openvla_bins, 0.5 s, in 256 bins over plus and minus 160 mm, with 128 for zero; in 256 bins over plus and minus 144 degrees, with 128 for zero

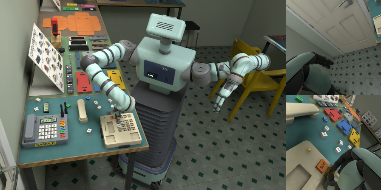R -138 117 1294, -11 78 61, -27 -62 74, 1, tips 15 29 90, 15 48 91, 5 36 63. L 340 45 1083, -12 79 61, 55 -46 70, 81, tips 13 10 103, 18 -89 104, 3 -90 105. Base. Camera 933, 11 -78 -61

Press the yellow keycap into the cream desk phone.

128 129 129 128 128 128 0 129 133 124 130 120 124 128 128 125 128 128 128 128 128 128 255 128 128 128 128 128 128 128 128 128 128 128 128
